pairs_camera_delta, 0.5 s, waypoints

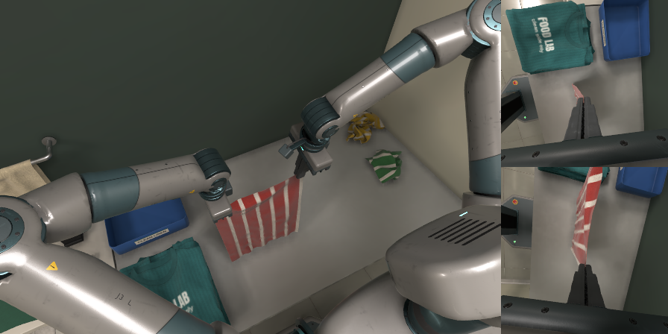R 142 17 871, -4 47 88, -42 -81 41, 2. L -96 127 834, -5 47 88, -42 -81 41, 2. Base. Camera 1119, -4 -61 -79

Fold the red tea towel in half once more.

R: position x=-8 y=+7 z=+58 rotation rx=-0.4 ry=-0.2 rz=-0.2 grip=-2 | L: position x=-8 y=+7 z=+58 rotation rx=+3.9 ry=-1.4 rz=+1.0 grip=-2 | base forward=+0 left=+0 turn_left=+0.0
